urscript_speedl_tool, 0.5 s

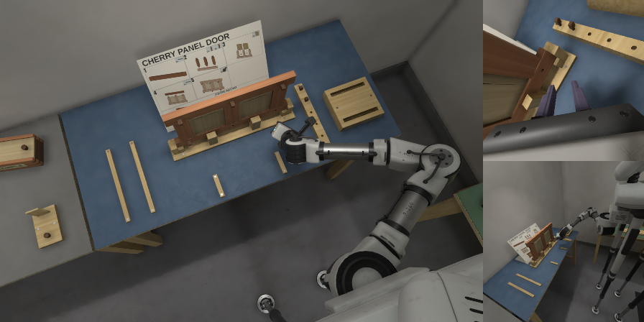R 149 1132 448, -3 78 62, 86 34 -38, 30. Base. Camera 1228, 0 96 28, 100 0 0

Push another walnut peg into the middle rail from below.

speedl(in_tool([0.174, 0.126, 0.055, -0.43, -0.55, 0.65]), a=5)
rq_move(186)
set_base([0.000, 0.000, 0.000])
